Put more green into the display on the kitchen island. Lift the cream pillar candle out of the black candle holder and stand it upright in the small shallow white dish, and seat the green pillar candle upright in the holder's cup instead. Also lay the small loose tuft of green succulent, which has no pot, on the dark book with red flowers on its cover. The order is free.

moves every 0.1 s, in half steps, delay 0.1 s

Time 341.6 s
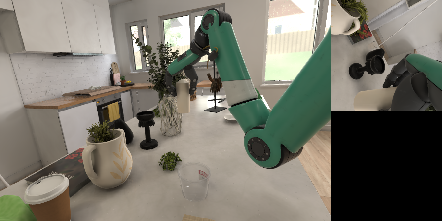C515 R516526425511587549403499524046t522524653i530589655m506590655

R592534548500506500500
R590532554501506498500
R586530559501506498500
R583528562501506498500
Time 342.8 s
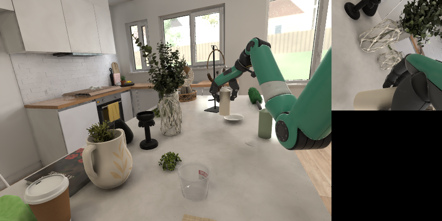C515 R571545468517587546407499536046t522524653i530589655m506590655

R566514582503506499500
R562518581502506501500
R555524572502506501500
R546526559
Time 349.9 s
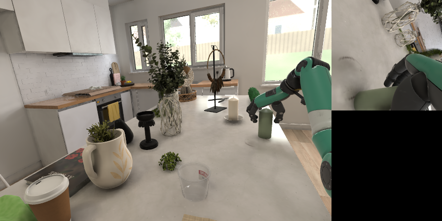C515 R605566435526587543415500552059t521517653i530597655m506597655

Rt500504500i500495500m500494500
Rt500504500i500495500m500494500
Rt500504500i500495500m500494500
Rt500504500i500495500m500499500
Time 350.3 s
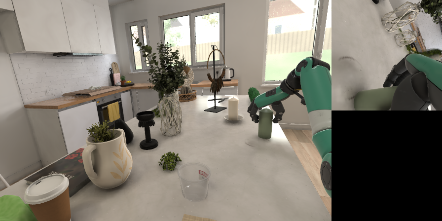C515 R605566435526587543415500552051t521521653i530592655m506591655

Ri500497500m500498499
Rt501512498i500493498m500496498
Rt501520496i499488497m500493497
Rt501521496i499487497m500493498
Rt501522496i499486497m500491498
hold
Rt502521496
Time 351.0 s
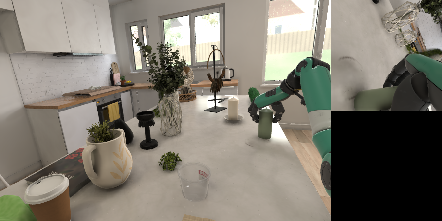C515 R605566435526587543415500552047t521523653i529590654m505589654

hold
R500496500
R500484500
R498466499
R485452495500496500500
R468446490500494500500
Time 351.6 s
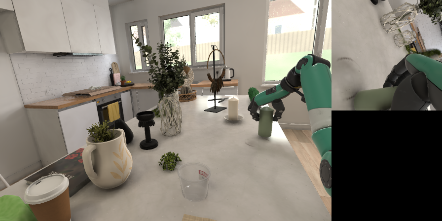C515 R604563435526587543415500552047t522523653i529590654m505589654

R442450484500492500500
R419456476500490500500
R406462472500490500500
R402466471499490502500
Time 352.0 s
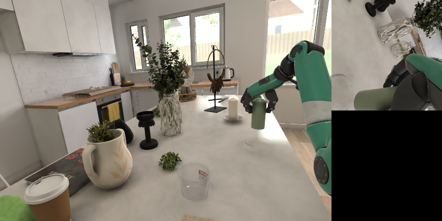C515 R592552431524586545412500547046t522523653i529590654m505589654

R400468470499490502500
R402466471499488502500
R402466471499488502500t500522496
R402466473499488502500
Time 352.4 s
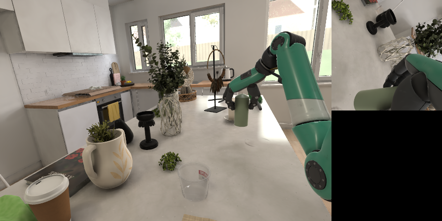C515 R570545425520586546408500540046t522523653i529590654m505589654

R401468474499490502500
R401466474499490502500
R401466474499488502500
R400466476499488502500
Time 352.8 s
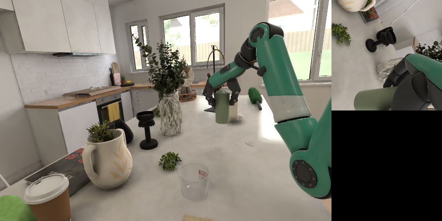C515 R549538419517587547406500533046t521523653i529590654m505589654

R400468478499488502500
R400468485499488502500
R399470499499488502500
R399470514501488503500
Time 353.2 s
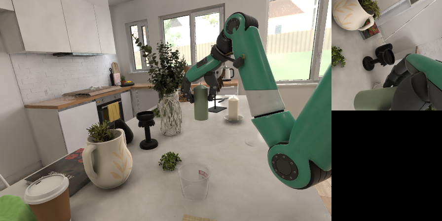C515 R526531414513587548403500525046t521523653i529590654m505589654

R402470525501488503500
R403470534499490502500
R405472541499490502500
R408472546501488503500
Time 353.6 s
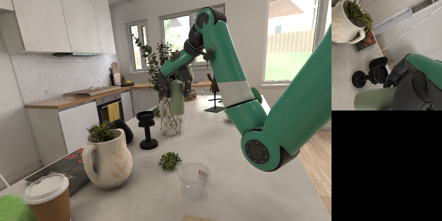C515 R504525419509587549402500518046t521523653i529590654m505589654

R409476547501488503500
R411480547502488501500
R418488545502490501500
R431498539501492503500
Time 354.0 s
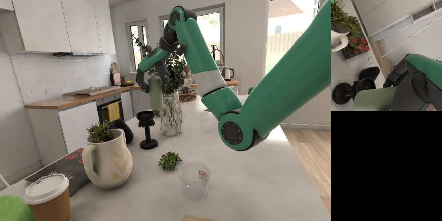C515 R483520429505587549400501509046t521523653i529590654m505589654

R454510525503494503500
R476516515503496503500
R491512508
hold
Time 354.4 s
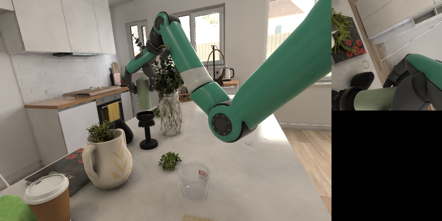C515 R472522435503587550400500505046t521523653i529590654m505589654

R502500501
hold
R502500501
R503512499
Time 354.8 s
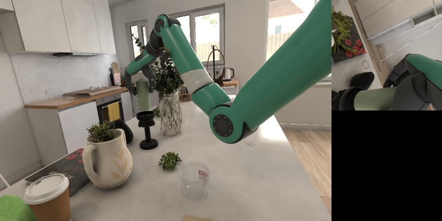C515 R472523435502587550400499505046t521523653i529590654m505589654

R501524498
R500528500
R500528500
R500524500
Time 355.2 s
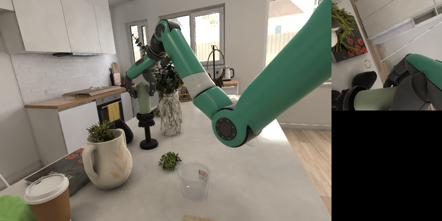C515 R472527435502586550400499505046t521523653i529590654m505589654

R498514499
R501506498
R501502498
hold
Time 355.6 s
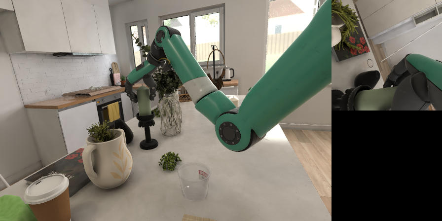C515 R472531435502586550400499505046t521523653i529590654m505589654

hold
R500502500t500511498i500493499m500496499
Rt501500500i500499500m500499500
Rt500499500i500501500m500501500
Rt501499500i500502500m500502500
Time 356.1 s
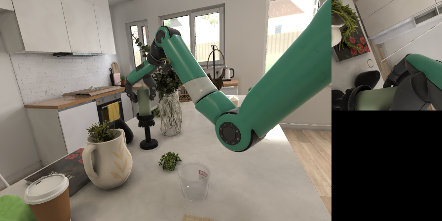C515 R472531435502586550400499505049t520521653i530590654m505590655

Rt500499500i500502500m500502500
Rt500497500i500503500m500503500
Rt501492500i500509500m500510500
Ri500509500m501510500
Rt501495500
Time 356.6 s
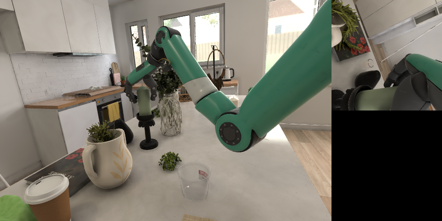C515 R472531435502586550400499505061t521516653i530597654m505597655

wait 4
Rt500501500
hold
hold
R500486494t500495500i500505500m500505500
R500470487t500490500i500511500m500510500
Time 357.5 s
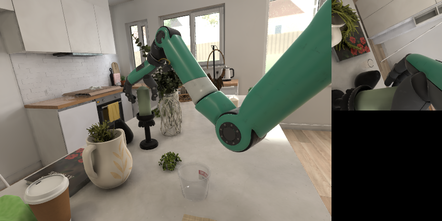C515 R472531435502586550400499505068t521514653i530602654m506602655

R501456477t500487500i500513500m500513500
R502452467498502499500
R510468457498506499500
R518496449498506499500
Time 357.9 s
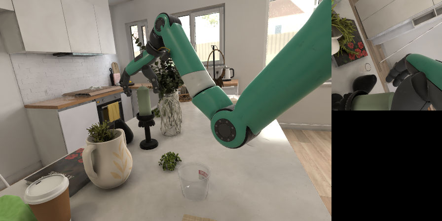C515 R472522429502587550400499506093t521502653i530615655m506615655

R527528442498506499500
R533550437498508499500
R535566438498510499500
R536576440498510499500
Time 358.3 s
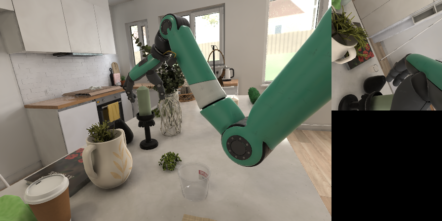C515 R479529416505587549401499512095t521500653i530615654m506616655

R537580445498508499500
R536580446498508499500
R534580448498510499500
R532580447498510499500
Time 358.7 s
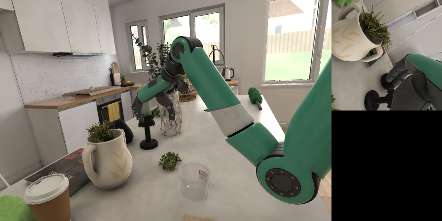C515 R487547403508588548402499518095t521500653i530615654m506616655

R528572452498508499500
R525560462498506499500
R519544473498504499500
R511528480
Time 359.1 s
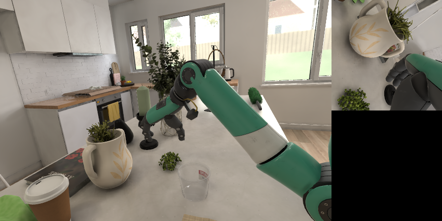C515 R493561394511588546403500524095t521500653i530615654m506616655

R505514491
hold
hold
hold
R502512501t500506500i500495500m500495500
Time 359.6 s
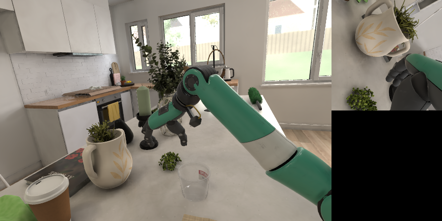C515 R494564392511588546403500525095t521500653i530615654m506616655

R501526503m500490500
R503540505t500506500i500495500m500495500
R504548506t500505500i500495500m500495500
R504552506500498500500i500497500m500500499
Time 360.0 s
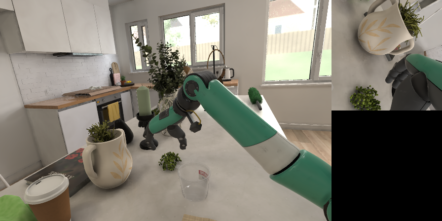C515 R494569392511588545403500525084t521506653i530611654m506608655

R503550505t501510500i500493500m500497499
R503540505t500502500i500498500m500499500
R503526503t500508500i500494500m500496500
R502514501t500497500i500502500m500500501
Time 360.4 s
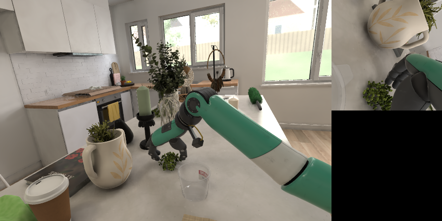C515 R495580394511588545403500524072t522513653i530604654m506607654

Rt500497500
Rm500501500
hold
Rt500503500i500497500m500497500
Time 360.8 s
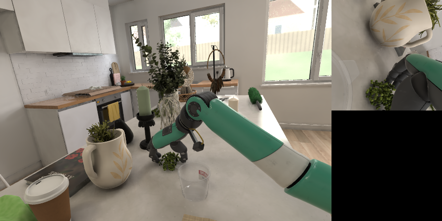C515 R495582394511588546403500524076t521510653i530606654m506606654

Rt500506500i500495500m500495500
Ri500495500
Rt500505500i500495500m500495500
Rt500504500i500495500m500495500
Ri500495500m500495500
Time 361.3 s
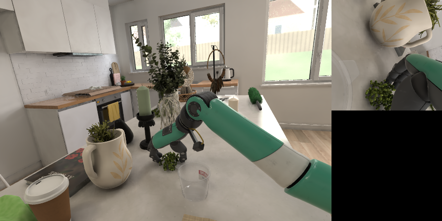C515 R495582394511588546403500524065t522516653i530601654m506601655

Rt500503500i500495500m500495500
Rt500504500i500495500m500495500
Ri500495500m500495500
Rt500504500i500495500m500495500
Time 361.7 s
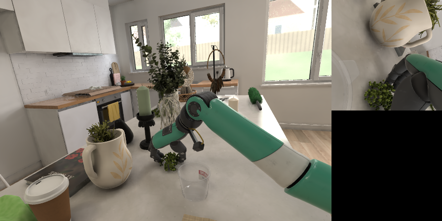C515 R495582394511588546403500524053t522520653i529594655m506594655

Rt500504500i500495500m500495500
Rt500504500i500495500m500495500
Rt500504500i500495500m500495500
Rt500504500i500495500m500495500
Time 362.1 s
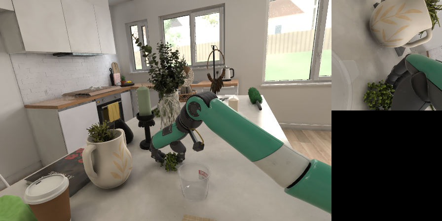C515 R495582394511588546403500524044t522524653i529589655m506589655

Rt500504500i500495500m500495500
Rt499500500i500498500m499500500
Rt500505499i500498499m500499499
Rt501511498i500495499m500497499
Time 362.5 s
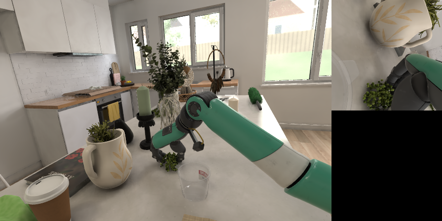C515 R495582394511588546403500524039t522526654i529584655m506585655

Rt501515497i500493498m500495498
hold
Rt501514498i500493499m500492498
hold
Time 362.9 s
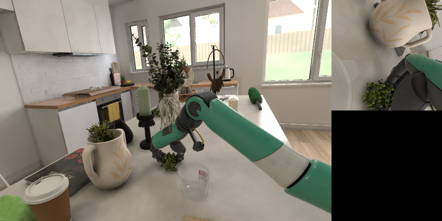C515 R495582394511588546403500524035t522528653i529582654m506585654

hold
R500484500t501514497m500493498
R499466502
R493444502
R486426504500502500500
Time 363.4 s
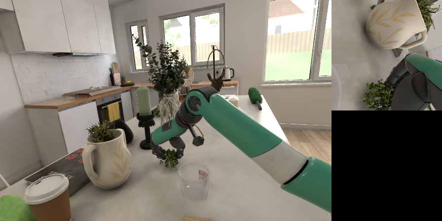C515 R495577394511588546403500524034t522528653i529581654m506585655

R475410507
R463402509500504500500
R459400510
R456402511498504499500
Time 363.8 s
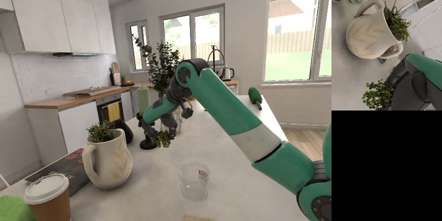C515 R489557395512588546403499526034t522528653i529581654m506585655

R451404509498504499500
R447406508500504500500
R439412508500504500500
R429420506500504500500
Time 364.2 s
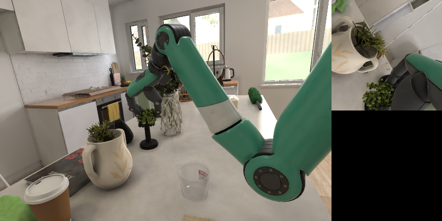C515 R478536397513588545404500529034t522528653i529581654m506585655

R419432503500504500500
R411444501500504500500
R402458498
R396474496501502503500
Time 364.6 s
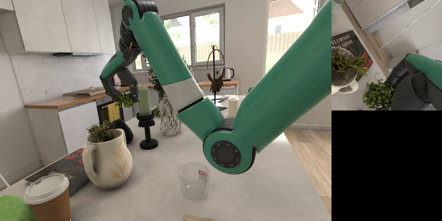C515 R460522398515588544405501532034t522528653i529581654m506585655

R395490494501504503500
R394504491
R394516489501502503500
R396524490501502503500
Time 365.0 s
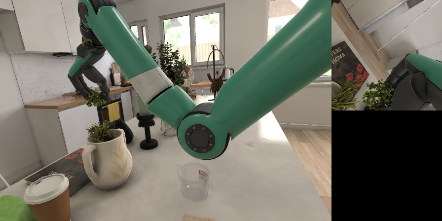C515 R434521396517588543406501535034t522528653i529581654m506585655

R398532490501502503500
R400540491501502503500
R406552491501502503500
R415562490501502504500
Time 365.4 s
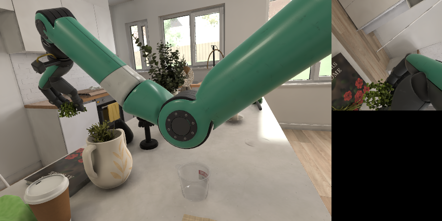C515 R414528394519588543407502538034t522528653i529581654m506585655

R431578493501502504500
R446592493501502503500
R461600496501502503500
R472602495501502504500t500514497i500495499
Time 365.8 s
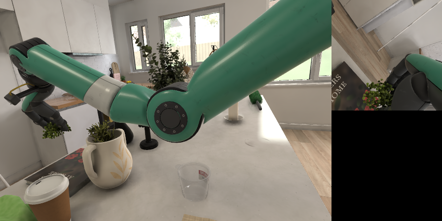C515 R400545393520588542409502540034t522528653i529581654m506585655

R482598496
R486586498501500503500
R492562499
R498540499
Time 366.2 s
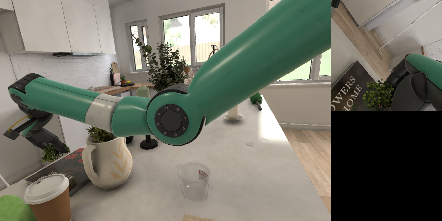C515 R396564392521588543409501542034t522528653i529581654m506585655

R502524501499500502500
hold
hold
hold
R500512500
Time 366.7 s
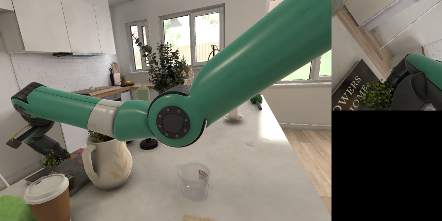C515 R396568392520588543409500542034t522528653i529581654m506585655

R500522500
R500530500
R500530500
R500526500
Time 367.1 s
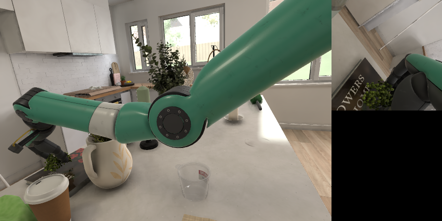C515 R396572392520588542409500542034t522528653i529581654m506585655

R500520500
R500510500
hold
hold
